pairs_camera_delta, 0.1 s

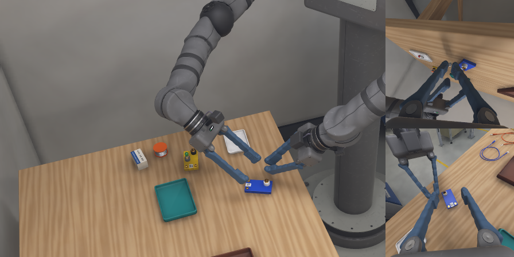R 141 100 1649, 75 65 11, -46 64 -61, 62. L 208 97 1696, -60 41 69, -8 83 -56, 9. Camera 1277, -12 -73 -67

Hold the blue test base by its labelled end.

R: position x=+8 y=+30 z=+30 rotation rx=+0.0 ry=+0.3 rz=+0.3 | L: position x=+3 y=-8 z=-12 rotation rx=+12.7 ry=-12.5 rz=-15.0 grip=-2
